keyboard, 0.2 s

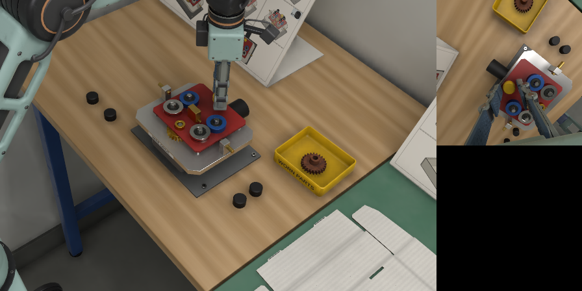R 53 824 857, 1 100 1, 3 1 -100, 36. Base. Camera 939, 4 75 66, 100 -6 0

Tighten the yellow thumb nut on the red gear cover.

> w1 k1 q25
